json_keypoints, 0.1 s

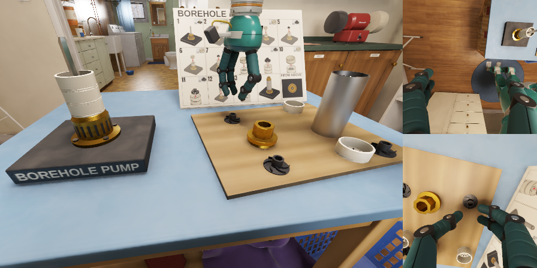R 572 -146 84, 0 1 -100, 94 35 0, 26, tips 0 -21 144, 12 22 146, -12 21 146. L 342 509 492, 0 0 -100, 0 -100 0, 126, tips 0 75 145, 12 -74 147, -12 -74 147. Base. Head -8 31. Camera 189 -12 207, 85 -11 -52, -13 -99 0
{"right": {"points": [572.4, -146.6, 204.3, 551.0, -153.8, 84.2, 593.6, -137.7, 84.3], "thumb": [0.0, -21.3, 144.2], "index": [11.5, 21.8, 145.6], "middle": [-11.5, 21.0, 146.0]}, "left": {"points": [341.7, 509.0, 612.3, 341.7, 435.5, 492.7, 341.6, 581.6, 492.0], "thumb": [0.0, 75.1, 145.4], "index": [11.5, -74.1, 146.5], "middle": [-11.5, -74.1, 146.5]}, "base": [0.0, 0.0, 0.000], "head": [-0.133, 0.542]}

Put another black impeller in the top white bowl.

{"right": {"points": [571.4, -146.5, 198.3, 549.8, -153.3, 78.2, 592.8, -137.9, 78.3], "thumb": [0.0, -22.5, 145.4], "index": [11.5, 22.2, 146.5], "middle": [-11.5, 19.8, 146.5]}, "base": [-0.1, 0.2, 0.000]}
